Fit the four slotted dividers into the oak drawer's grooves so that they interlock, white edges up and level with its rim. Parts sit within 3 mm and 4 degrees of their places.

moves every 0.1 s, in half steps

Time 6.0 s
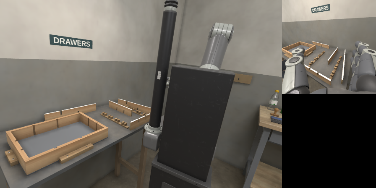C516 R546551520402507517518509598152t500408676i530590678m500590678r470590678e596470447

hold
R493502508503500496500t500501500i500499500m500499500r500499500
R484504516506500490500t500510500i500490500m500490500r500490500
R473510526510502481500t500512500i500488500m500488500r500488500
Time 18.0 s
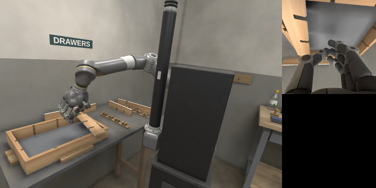C516 R416592432464592516440491421000t500491675i530505677m500510679r470505677e517515481

Rt500501500m500497499e487554521
Re487554518
R503502501503502496500t500498500i500503500m500500499r500503500e488534507
R504504500505502493500t500491501i500511501m500507499r500511501e486506492
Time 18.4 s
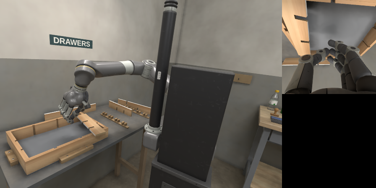C516 R416592433466593517439492421000t500490675i530506677m500511679r470506677e515525485

R506506499509502488500t500485501i500519501m500513500r500515501
R510510501515506482500t500484501i500515501m500514500r500516501
R514512504519508476500t500488500i500512500r500513500
R515514503521508472500r500508500
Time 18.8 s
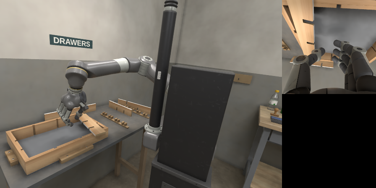C516 R419594433481594529436511424027t500474676i530523678m500524678r470523678e509520477

R515514503523506471500
R515514503524506473500e457482430
R516516505524508473500e457490430
R516516505526508472500e456494426
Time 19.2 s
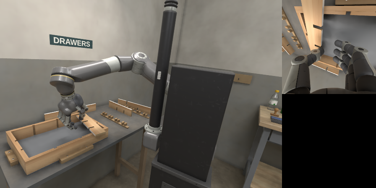C516 R423598435503589546437537432030t500472676i530526678m500525678r470526678e500516462

R515516503526506472500
R517518502526506472500
R516516505525506475500
R514516504524506477500
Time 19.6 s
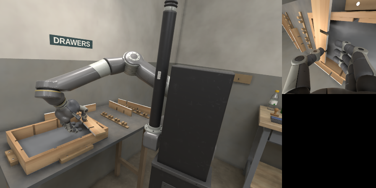C516 R427601436523576561445561444030t500472676i530526678m500525678r470526678e491516445

R513514502519504480500
R510510501516502484500
R508506502512502489500
R505506502508502493500
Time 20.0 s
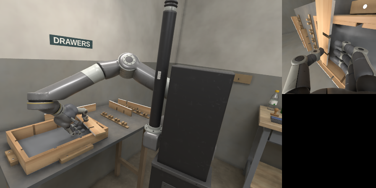C516 R429603437532566568451573452030t500472676i530526678m500525678r470526678e486519435

R504504503505500497500
R503502501
hold
hold
hold
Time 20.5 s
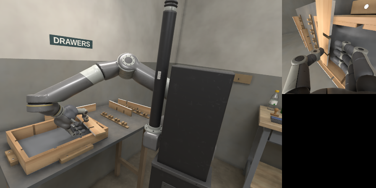C516 R429604437532565569451574453030t500472676i530526678m500525678r470526678e486519433

Re497506504
Re497512511
Re496514514
Re496514514
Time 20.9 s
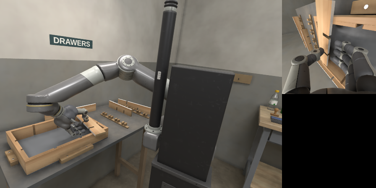C516 R429604437532565569451574453030t500472676i530526678m500525678r470526678e486521435

R504502503503502496500
R505506504503502494500
R509510509507500492500
R515514515510500490500
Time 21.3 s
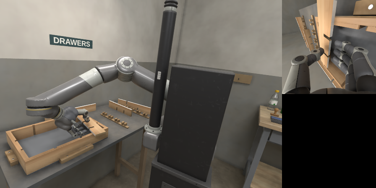C516 R430605438536561570454577456030t500472676i530526678m500525678r470526678e485523434

R518514515509500491500
R518512515507500492500
R519508517506500494500
R519506514504500495500e502502512
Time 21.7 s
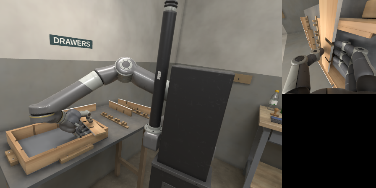C516 R435607442539555574460583461030t500472676i530526678m500525678r470526678e484524433

R518502515
R514500513t500502500i500498500m500498500r500498500
R508496507t500505500i500495500m500494500r500495500
R504490503
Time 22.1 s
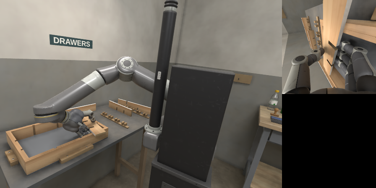C516 R437607444540554574460583461024t500474676i530523678m500522678r470523678e485523436

R500486500t500505500i500495500m500494500r500495500
R500486500t500505500i500495500m500494500r500499500
R502486499502500499500t500505500i500495500m500494500
R502486499t500505500i500495500m500494500r500501500
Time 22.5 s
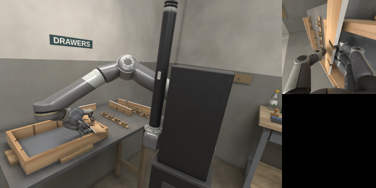C516 R437604444540553575461583461013t500480676i530517678m500517679r470522678e486521436

R500490500t500505500i500495500m500500499
Rt500505500i500495500m500501499
Rt500505500i500495500
Rt500505500i500494500
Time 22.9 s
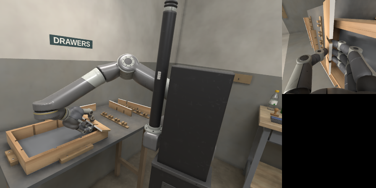C516 R437603444540553575461584461008t500485676i530513679m500517678r470522678e486520435

Rt500505500i500500499
Rt500505498i500496498m500497499r500496499
Rt500511494i500492496m500493497r500492497
R502492499t500517490i500486494m500488496r500488496
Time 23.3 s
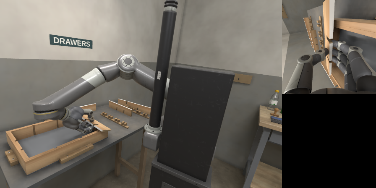C516 R437603444540553575461584462005t500488675i530513678m500516677r470520677e486520435

R502482499t500518491
R500476500
R500478500
R499484498
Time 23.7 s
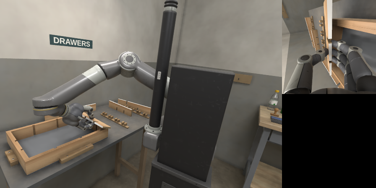C516 R437599444540553575461583461003t500488675i530512678m500515677r470519677e487517434

hold
hold
hold
R499494498497500502500
R494488497492500507500
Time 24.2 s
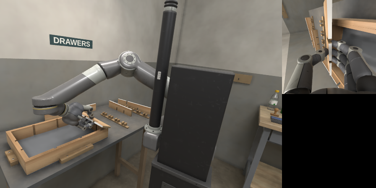C516 R437598444540554574460583461003t500488675i530512678m500515677r470519677e488516434

R489482497486500512500e513490536
R485480494481500515500e517490548
R482478492477500520500
R478480489474500524500
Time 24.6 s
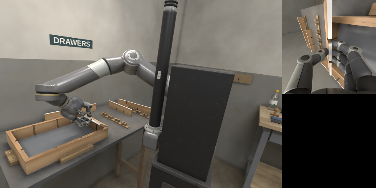C516 R434595442533568566451572450003t500488675i530512678m500515677r470519677e491514444

R477480492473500522500
R477484492473500522500
R476486490471502523500e526512563
R478488489471500523500e527518565
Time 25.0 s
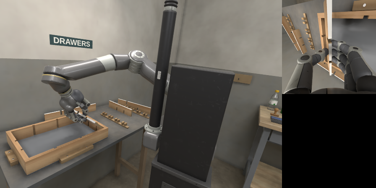C516 R428591440519585550440550438003t500488675i530511678m500515677r470519677e497514456

R479490491474500524500e526522563
R479490491474500524500
R479492491471500523500
R479494491471500523500
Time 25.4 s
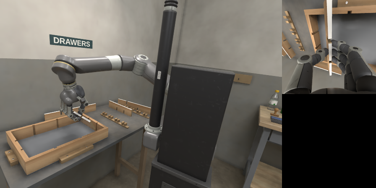C516 R423589437503595531434525430003t500488675i530511678m500515677r470519677e503519470

R477496492471500523500
R479498491471500523500e525554557
R480502493475500521500
R483506494477500520500
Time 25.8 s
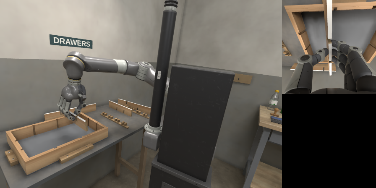C516 R417589435487598511431499427003t500488675i530511678m500515677r470519677e509530481

R484510493480500518500
R488510495484500513500
R493510495489500509500
R495508496494500506500
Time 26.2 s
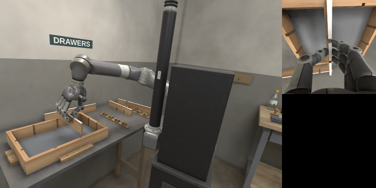C516 R414591434477597500432483429003t500488675i530511678m500515677r470519677e512538487

hold
R500500500498500501500
R500500500
hold
